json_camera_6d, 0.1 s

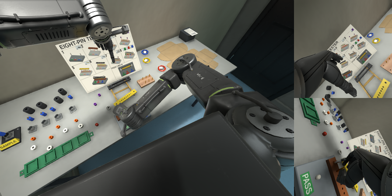R -141 89 609, 5 25 97, -87 -47 16, 6, tips 14 26 90, 15 53 92, 6 37 62, -8 34 55, -18 33 50. L -165 -201 483, 0 51 86, 40 79 -47, 81, tips 13 10 103, 18 -89 104, 3 -90 105, -11 -90 102, -24 -88 86. Base. Camera 1434, 0 -51 -86
{"right": {"position": [-0.141, 0.089, 0.609], "rotation": [-0.497, 0.846, -0.195, -0.867, -0.471, 0.164], "gripper": 0.006, "thumb": [0.014, 0.026, 0.090], "index": [0.015, 0.053, 0.092], "middle": [0.006, 0.037, 0.062], "ring": [-0.008, 0.034, 0.055], "little": [-0.018, 0.033, 0.050]}, "left": {"position": [-0.165, -0.201, 0.483], "rotation": [0.915, -0.346, 0.208, 0.404, 0.785, -0.469], "gripper": 0.081, "thumb": [0.013, 0.010, 0.103], "index": [0.018, -0.089, 0.104], "middle": [0.003, -0.090, 0.105], "ring": [-0.011, -0.090, 0.102], "little": [-0.024, -0.088, 0.086]}, "base": [0.000, 0.000, 0.000]}

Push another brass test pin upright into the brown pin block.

{"right": {"position": [-0.141, 0.090, 0.612], "rotation": [-0.495, 0.847, -0.195, -0.867, -0.469, 0.166], "gripper": 0.006, "thumb": [0.014, 0.026, 0.090], "index": [0.014, 0.052, 0.091], "middle": [0.006, 0.037, 0.062], "ring": [-0.008, 0.034, 0.055], "little": [-0.018, 0.033, 0.050]}, "left": {"position": [-0.165, -0.200, 0.483], "rotation": [0.915, -0.347, 0.208, 0.404, 0.786, -0.468], "gripper": 0.081, "thumb": [0.013, 0.010, 0.103], "index": [0.018, -0.089, 0.104], "middle": [0.003, -0.090, 0.105], "ring": [-0.011, -0.090, 0.102], "little": [-0.024, -0.088, 0.086]}, "base": [0.000, 0.000, 0.000]}
